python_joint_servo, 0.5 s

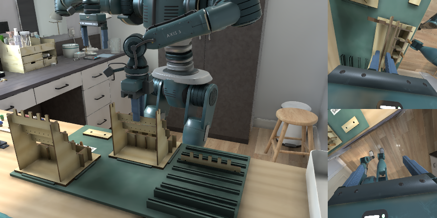R joints 87 59 -72 138 -79 102 -100, 298 -199 312, 1 0 -100, 0 -100 0, 110. L joints 92 41 -110 96 89 -71 -20, 478 197 157, 1 0 -100, -96 -26 -1, 17. Torso joints 483. Base. Camera 1035 727 487, -73 -57 -38, -61 79 -1
right.servo_j([1.525, 1.023, -1.255, 2.406, -1.384, 1.774, -1.744])
right.gripper.move(0.110)
left.servo_j([1.610, 0.716, -1.920, 1.679, 1.560, -1.242, -0.343])
left.gripper.move(0.017)
torso.move(0.483)
base.move(0.000, 0.000, 0.000)

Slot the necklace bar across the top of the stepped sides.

right.servo_j([1.525, 1.022, -1.255, 2.407, -1.384, 1.774, -1.743])
left.servo_j([1.679, 0.780, -1.883, 1.749, 1.600, -1.321, -0.349])
